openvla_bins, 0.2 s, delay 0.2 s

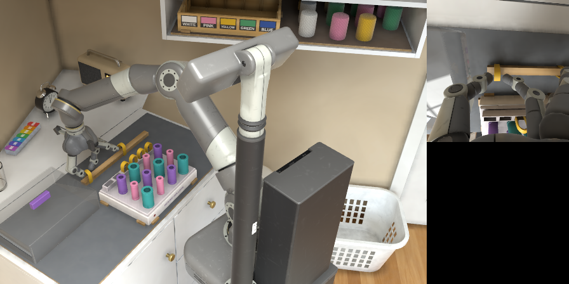R -439 92 1670, 2 75 66, 54 -56 62, 19, tips 0 -23 175, 30 124 157, 0 20 178, -30 125 157. Base. Camera 1986, 1 -78 -62

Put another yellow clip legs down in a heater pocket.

128 129 128 128 128 128 0 128 130 128 128 128 128 128 129 127 128 128 128 128 128 128
